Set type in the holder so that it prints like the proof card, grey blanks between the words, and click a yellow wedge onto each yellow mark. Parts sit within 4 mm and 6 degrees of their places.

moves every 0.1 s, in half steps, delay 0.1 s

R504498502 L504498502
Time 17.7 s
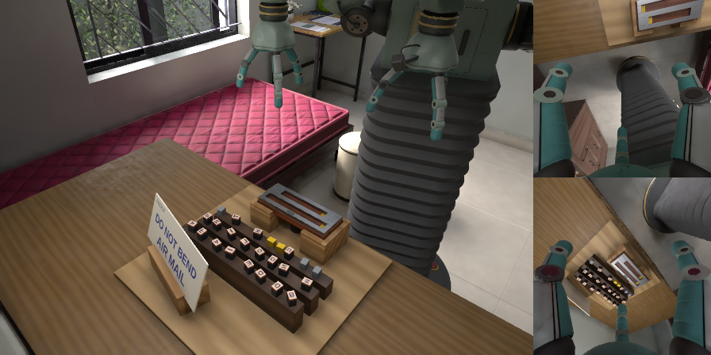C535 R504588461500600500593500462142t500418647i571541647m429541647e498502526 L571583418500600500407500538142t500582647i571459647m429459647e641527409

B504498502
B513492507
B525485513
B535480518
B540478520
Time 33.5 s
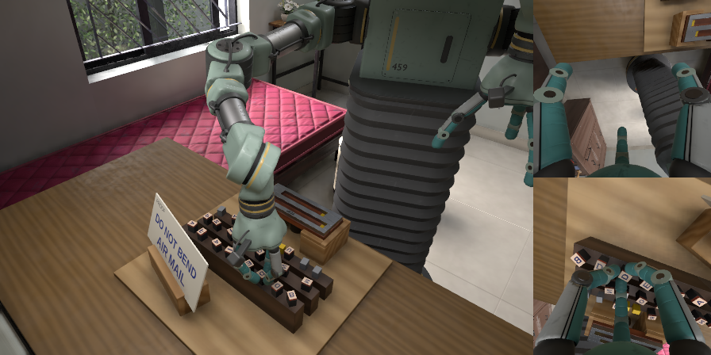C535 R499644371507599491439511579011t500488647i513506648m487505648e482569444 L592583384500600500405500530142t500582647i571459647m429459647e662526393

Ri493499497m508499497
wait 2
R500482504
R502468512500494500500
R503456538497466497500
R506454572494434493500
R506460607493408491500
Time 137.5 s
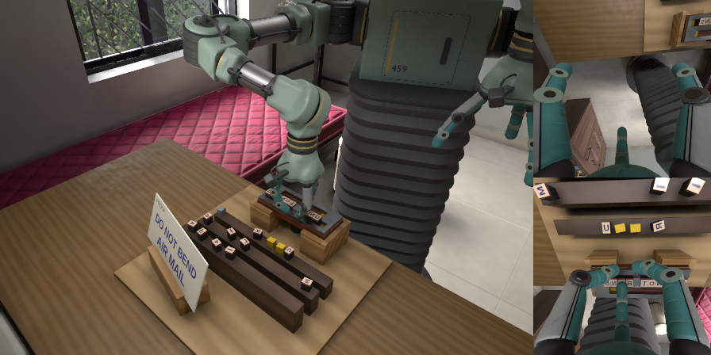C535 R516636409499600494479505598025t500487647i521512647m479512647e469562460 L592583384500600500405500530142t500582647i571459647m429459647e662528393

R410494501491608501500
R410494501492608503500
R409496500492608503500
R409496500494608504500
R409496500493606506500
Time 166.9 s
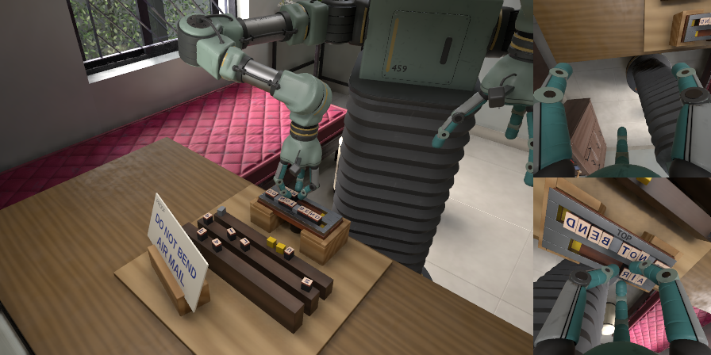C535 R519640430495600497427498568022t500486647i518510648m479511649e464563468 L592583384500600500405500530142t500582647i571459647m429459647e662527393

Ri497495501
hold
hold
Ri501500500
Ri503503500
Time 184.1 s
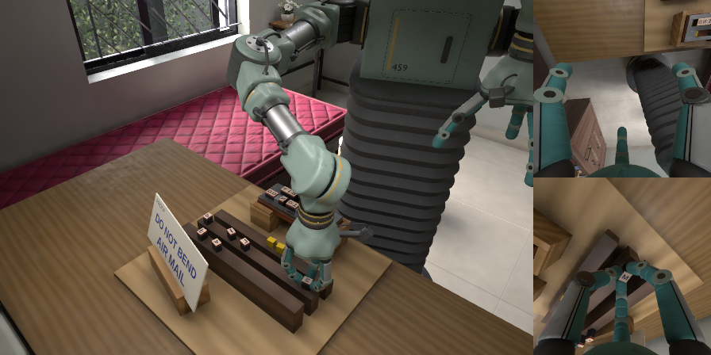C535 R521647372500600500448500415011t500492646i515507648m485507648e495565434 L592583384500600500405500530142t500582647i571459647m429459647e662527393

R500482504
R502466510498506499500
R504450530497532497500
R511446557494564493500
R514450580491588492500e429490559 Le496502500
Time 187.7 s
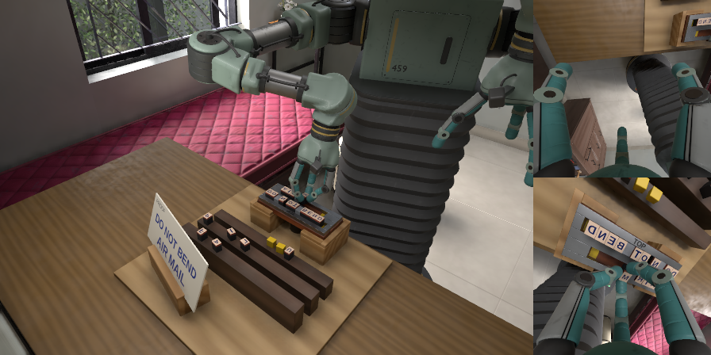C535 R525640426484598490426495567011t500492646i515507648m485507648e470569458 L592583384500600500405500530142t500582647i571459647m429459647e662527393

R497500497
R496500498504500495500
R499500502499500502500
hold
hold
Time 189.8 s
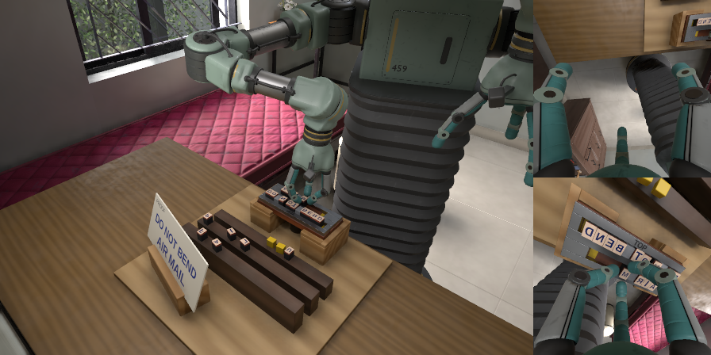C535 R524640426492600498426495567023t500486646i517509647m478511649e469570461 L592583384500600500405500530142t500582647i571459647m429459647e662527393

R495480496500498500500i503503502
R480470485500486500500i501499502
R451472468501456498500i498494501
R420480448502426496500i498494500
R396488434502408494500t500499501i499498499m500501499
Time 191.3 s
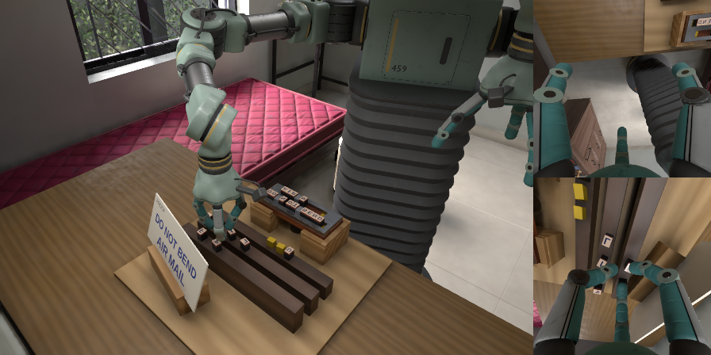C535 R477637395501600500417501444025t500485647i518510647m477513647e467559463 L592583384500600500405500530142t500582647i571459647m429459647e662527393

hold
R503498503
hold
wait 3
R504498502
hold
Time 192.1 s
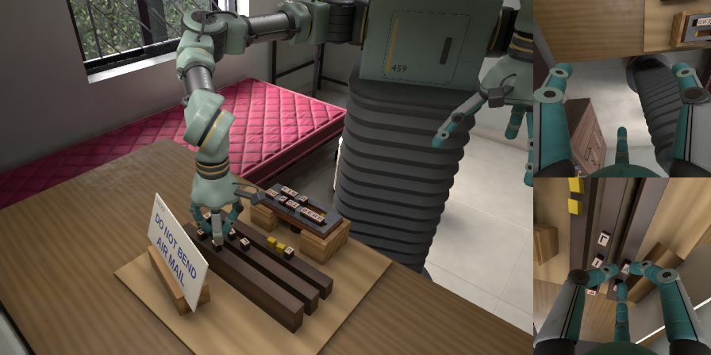C535 R477639394500600500419500441025t500485647i518510647m477513647e468560462 L592583384500600500405500530142t500582647i571459647m429459647e662527393

hold
R504506502500498500500t500493500i502501500m504498500
R504516502
R504522502i501501500
R502520501
R502514501
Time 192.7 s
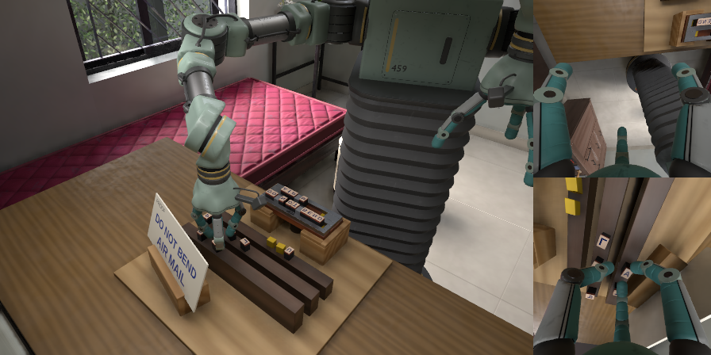C535 R477642394500600500419500441028t500478647i519511647m481511647e468561462 L592583384500600500405500530142t500582647i571459647m429459647e662527393

R501510503
R503504503
hold
hold
hold
Rt500506502i496497501m504498501
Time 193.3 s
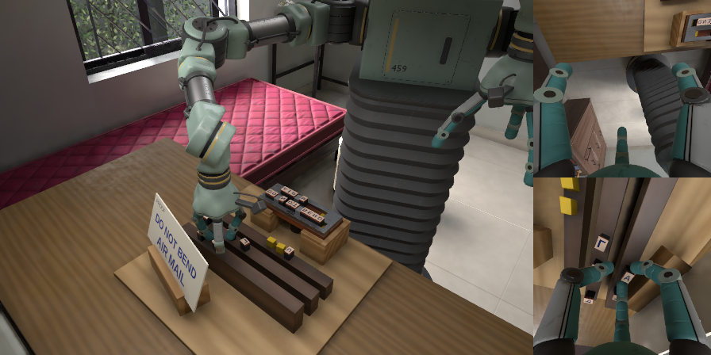C535 R477644394500600500419500441028t500478647i519511647m481511647e468563461 L592583384500600500405500530142t500582647i571459647m429459647e662527393

hold
Rt500506501i495497500m504497500
Rt500509498i493496498m506497499
Rt500509498i493496498m506497499
Ri493497498
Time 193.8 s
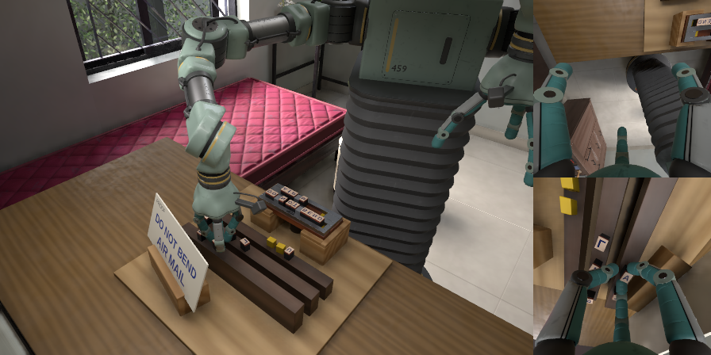C535 R477644394500600500419500441015t500488648i515507648m484508648e468563461 L592583384500600500405500530142t500582647i571459647m429459647e662527393

Ri494499498
hold
Ri494500499
hold
hold
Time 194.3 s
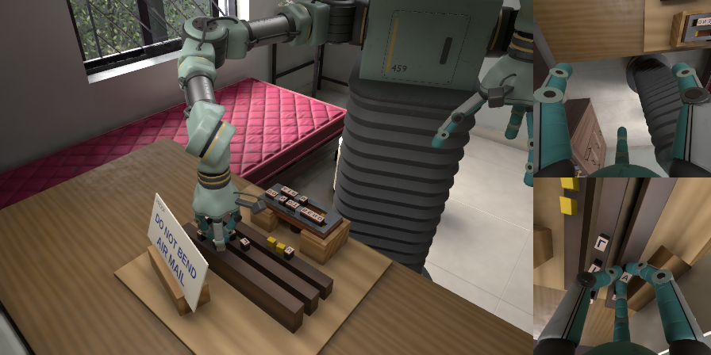C535 R477644394500600500419500441012t500492647i515507648m484507648e468563461 L592583384500600500405500530142t500582647i571459647m429459647e662527393

R504484502
R508470506500504500500
R532456518496528498500
R560454537493554497500
R589458551488576497500
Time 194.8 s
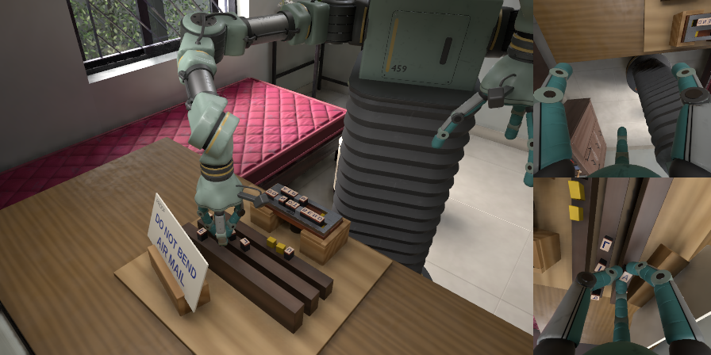C535 R480639396501600499414500448012t500492647i514507649m484507649e467561463 L592583384500600500405500530142t500582647i571459647m429459647e662527393

R607468561486584496500
R613478566486588498500
R617484567486588498500
R618490566487588501500
R618494566488586503500
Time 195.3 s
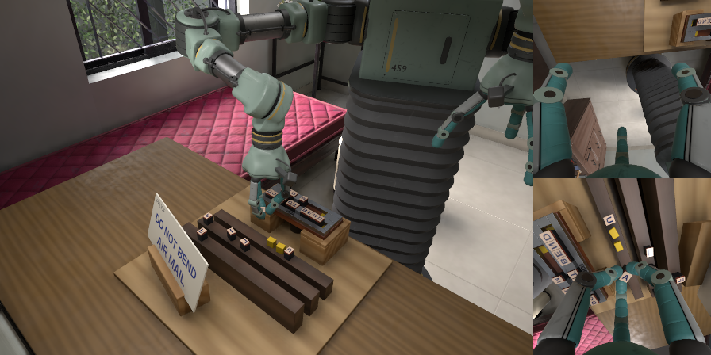C535 R503634409497599488400499509012t500492647i514507649m484507649e463560471 L592583384500600500405500530142t500582647i571459647m429459647e662527393

R613498561489584506500
R602502557489578506500e542514427
R583508544491564505500
R561516535494550504500
R536520522497530501500
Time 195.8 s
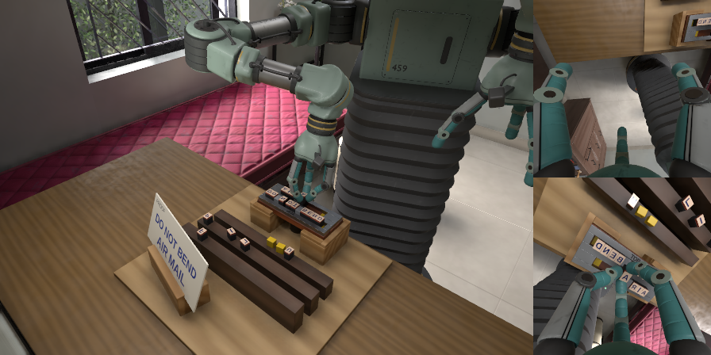C535 R524634420485598484422498562012t500492647i514507649m484507649e469564459 L592583384500600500405500530142t500582647i571459647m429459647e662527393

R515518511
R505512504
hold
hold
hold
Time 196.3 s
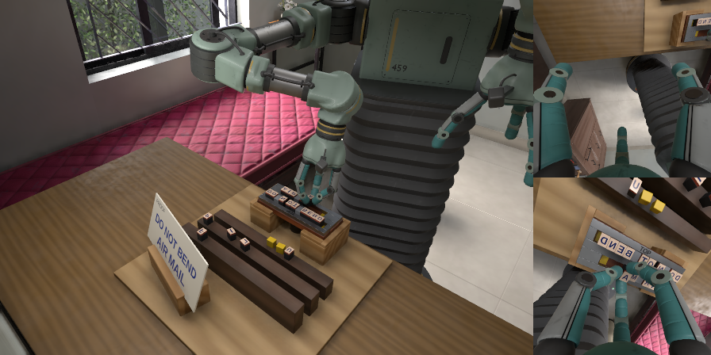C535 R527638422484598485428498569012t500492647i514507649m484507649e473567455 L592583384500600500405500530142t500582647i571459647m429459647e662527393

R498504506499498502500
R497510507
R500510511499498502500
R504504511502498501500
R505500509507500494500
R501498503514500488500
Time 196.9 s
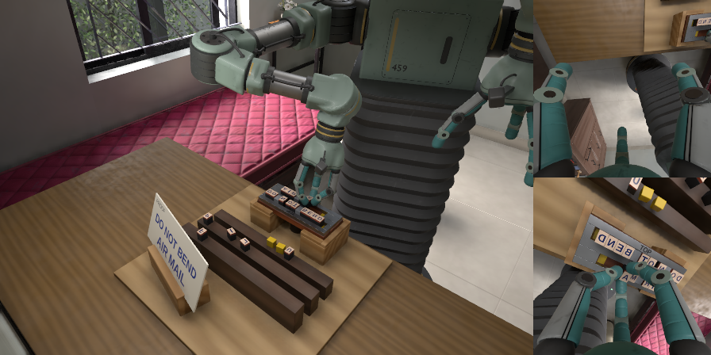C535 R527640423483597485427498568012t500492647i514507649m484507649e473568455 L592583384500600500405500530142t500582647i571459647m429459647e662527393

R497498497519500482500
R495500496521500481500
R497502497
R498504499503500497500
hold
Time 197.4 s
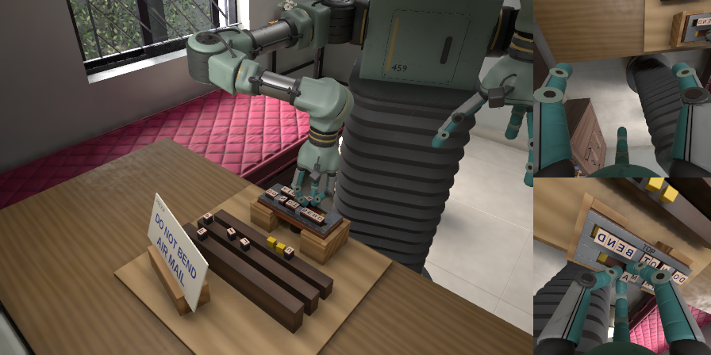C535 R527640423494600497427497568012t500492647i515507649m484507649e470569458 L592583384500600500405500530142t500582647i571459647m429459647e662527393

hold
hold
hold
hold
hold
hold
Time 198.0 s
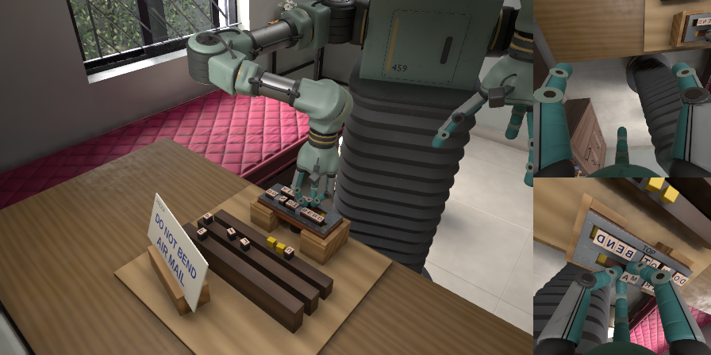C535 R527641423493600496427497568012t500492647i514507649m484507649e470570458 L592583384500600500405500530142t500582647i571459647m429459647e662527393

R499498502
hold
hold
Rt500494499i503502500m496503499
Ri505503500
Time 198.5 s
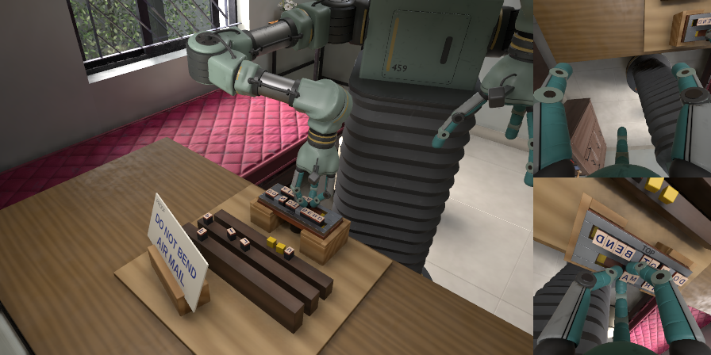C535 R526641423493600496427497568012t500492647i514507649m484507649e470570458 L592583384500600500405500530142t500582647i571459647m429459647e662527393

Rt500494500i505503500m496503499
Ri505503501m494504501
Ri504502502m496502501
Ri502500502m498501501
Ri500498501
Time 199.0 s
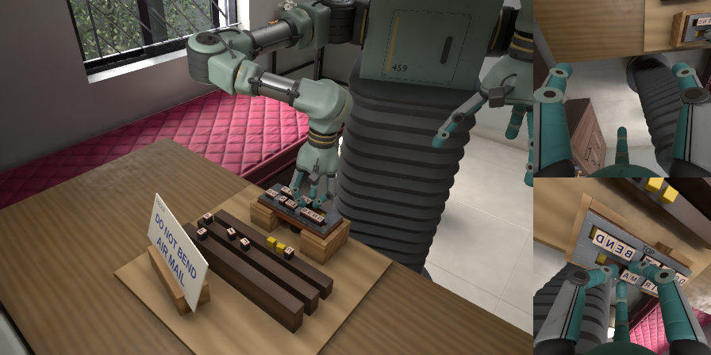C535 R527641423493600496427497568024t500485646i517509649m477512648e470570458 L592583384500600500405500530142t500582647i571459647m429459647e662527393

Ri499497501
Ri498497500
Ri499497500
Ri500499500
Ri501501500
Ri502503500
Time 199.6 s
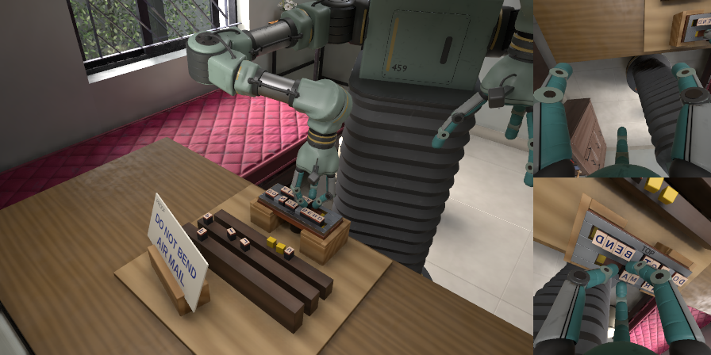C535 R526641423493600496427497568021t500485646i515506649m477512649e470570458 L592583384500600500405500530142t500582647i571459647m429459647e662527393

Ri503505500
Ri503505499
Ri503505500
Ri503502500
R500490500i502499502
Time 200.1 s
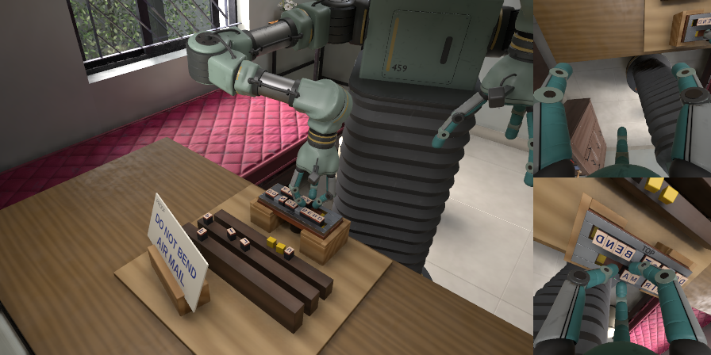C535 R526641423493600496427497568024t500485646i517511648m477512649e470570458 L592583384500600500405500530142t500582647i571459647m429459647e662527393

R496478498i499494501
R481472490500484500500i499492500
R454476480501456498500i498496499
R424484470503426497500i500502499m500501499
R400492464504408495500i502506499
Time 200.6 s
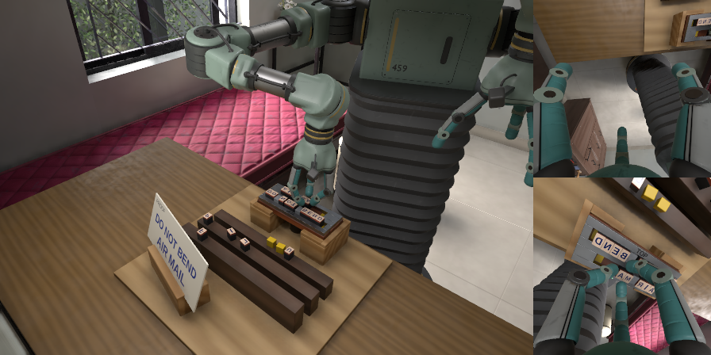C535 R523637421493600496420497560022t500485646i517505649m477512649e469566460 L592583384500600500405500530142t500582647i571459647m429459647e662527393

R385496458504400495500m500501498
R380498455504398495500i501503499
R384500455505402498500m499501499
R393504456504406500500i500500499
R407506463504416502500
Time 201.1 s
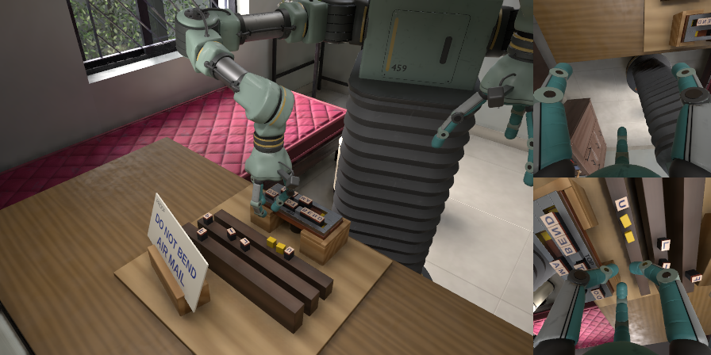C535 R499637412500600498400500492025t500485646i518510647m478512647e463560471 L592583384500600500405500530142t500582647i571459647m429459647e662527393

R427510471504430502500
R451514481502450501500
R477518492
R494516499
R502508501499498502500
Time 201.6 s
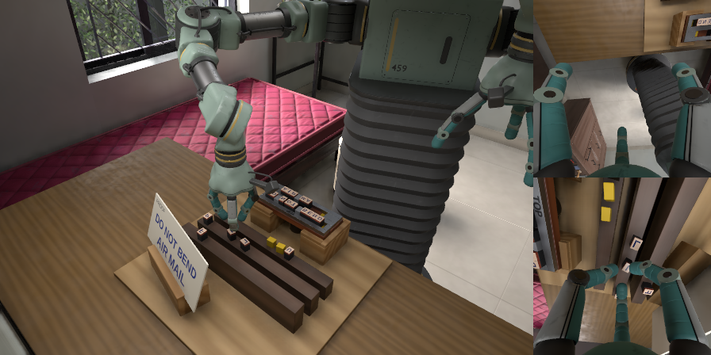C535 R484640406501600500415501447025t500485647i518510646m477513646e463559470 L592583384500600500405500530142t500582647i571459647m429459647e662527393

hold
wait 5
R504496502
hold
hold
R504506502500504500500t500493500i501501500m504498500
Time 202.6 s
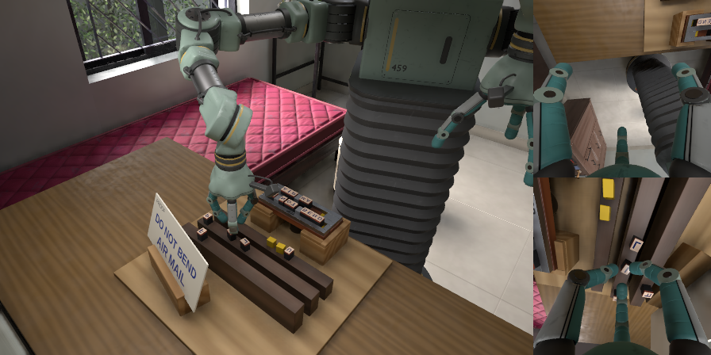C535 R484642405500600500416500446025t500485647i518510646m477513646e463560470 L592583384500600500405500530142t500582647i571459647m429459647e662527393

R504514502500506500500
R503522503500506500500
R501520503
R502516501
R502510501
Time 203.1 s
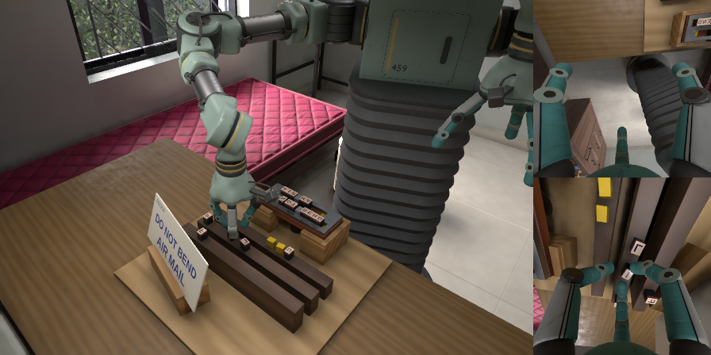C535 R484646405500600500414500449028t500478647i519511647m480511646e464562469 L592583384500600500405500530142t500582647i571459647m429459647e662527393

hold
hold
hold
Rt500506501i496497501m504498501
hold
Ri496497501m504498501
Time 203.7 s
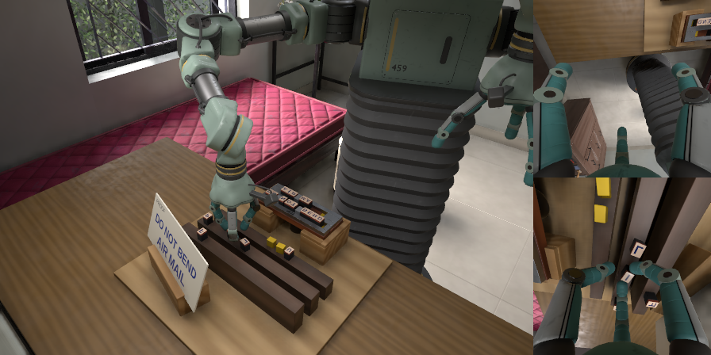C535 R484647405500600500414500449022t500482647i517509647m483510647e464563469 L592583384500600500405500530142t500582647i571459647m429459647e662527393

Rt500507500i494497499m505497500
Rt500508499i493497498m506497499
Rt500507499i492497498m506497499
Rm508498498
Ri493499498
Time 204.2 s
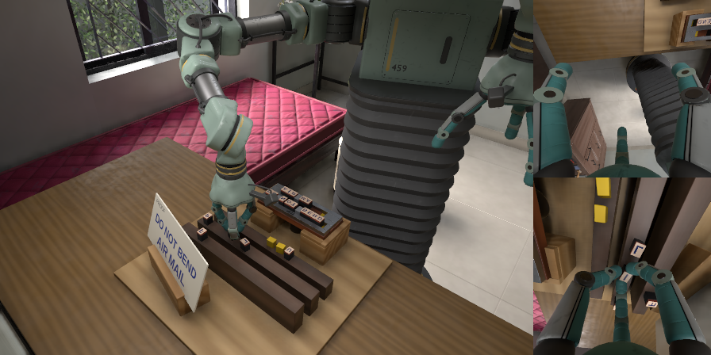C535 R484647405500600500414500449012t500491647i514507648m484507649e464563469 L592583384500600500405500530142t500582647i571459647m429459647e662527393

hold
hold
R504484502
R509468504500504500500
R532444512494528498500
